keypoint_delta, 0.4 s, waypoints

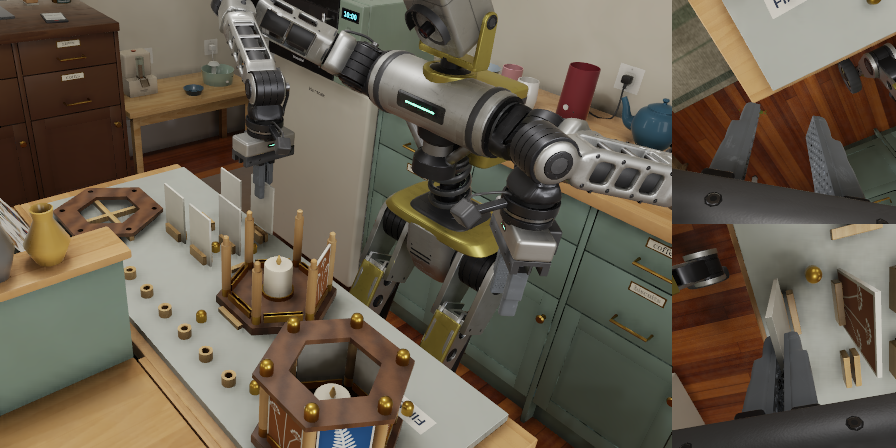R -93 606 1096, 0 100 -1, -75 -1 -66, 3. L 265 503 672, 0 100 0, -2 0 100, 38. Base. Camera 735, 4 52 85, 100 -8 0

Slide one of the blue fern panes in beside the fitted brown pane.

R603481418498500498505500505 L500500499 B500500500
